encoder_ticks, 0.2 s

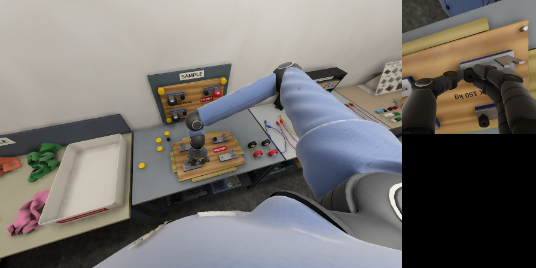R joints 80 30 -112 124 -72 -23 108, 508 -87 63, 1 0 -100, 27 96 0, 16, tips 0 -21 176, 15 17 178, -15 19 177. Torso joints 850. Camera 130 -21 858, 60 -13 -79, -22 -98 0
2962,2387,769,3456,1232,1791,3274,16,0,-21,176,15,17,178,-15,19,177,850

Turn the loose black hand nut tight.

2949,2390,784,3454,1218,1788,3534,1,0,-6,170,15,4,173,-15,8,174,851
